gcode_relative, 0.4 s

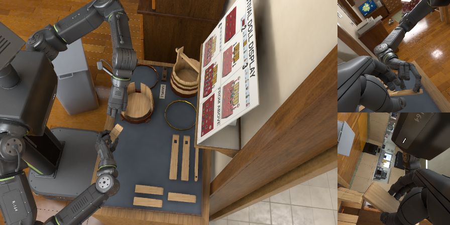R 380 -78 192, 35 88 -33, -84 45 31, 26, tips 13 20 104, 20 58 105, 6 59 105, -9 36 47, -18 35 43. L 386 -19 313, -16 -2 -99, -1 100 -2, 20, tips 13 -23 104, 20 -56 106, 6 -56 105, -8 -34 55, -18 -33 50. Base. Camera 571 -464 1183, 2 46 -89, 99 8 6

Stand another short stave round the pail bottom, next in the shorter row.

T1 G91 G1 X-23.8 Y16.7 Z23.4 A7.5 B-8.7 C6.1 S11.3
T2 G91 G1 X-14.1 Y-14.4 Z-7.2 A-1.1 B0.4 C-7.4 S20.9
